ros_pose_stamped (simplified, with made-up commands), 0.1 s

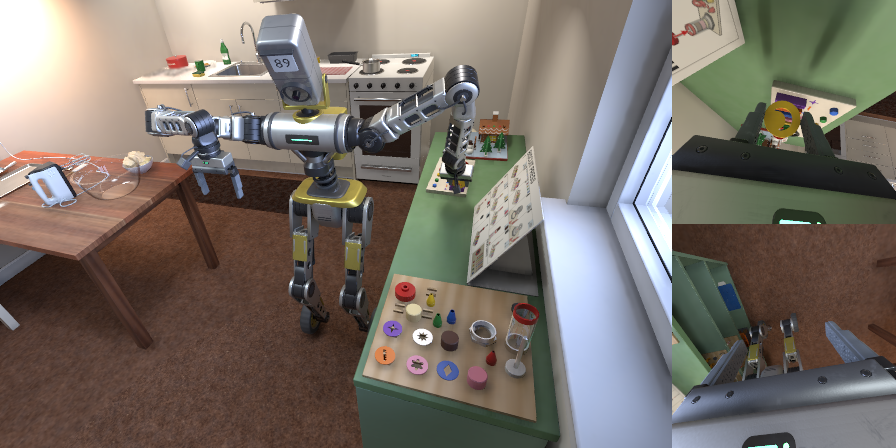R 373 -155 306, 0 0 -100, 0 -100 0, 110. L -171 492 85, -60 10 -79, -12 -99 -4, 50. Base. Camera 1120 522 831, -74 -32 -59, -33 94 -10
right_pose: {position: {x: 0.3728, y: -0.1546, z: 0.3057}, orientation: {x: -1.000, y: 0.000, z: 0.001, w: 0.001}}
right_gripper: {position: 0.1100}
left_pose: {position: {x: -0.1711, y: 0.4918, z: 0.0849}, orientation: {x: -0.946, y: 0.050, z: 0.318, w: 0.038}}
left_gripper: {position: 0.0496}
base: {forward: 0.0000, left: 0.0000, turn_left: 0.000}

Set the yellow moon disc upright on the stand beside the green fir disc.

right_pose: {position: {x: 0.3726, y: -0.1547, z: 0.3058}, orientation: {x: -1.000, y: 0.000, z: 0.000, w: 0.000}}
left_pose: {position: {x: -0.2247, y: 0.4894, z: 0.0868}, orientation: {x: -0.927, y: 0.045, z: 0.371, w: 0.030}}
left_gripper: {position: 0.0472}
base: {forward: -0.0001, left: 0.0000, turn_left: 0.000}
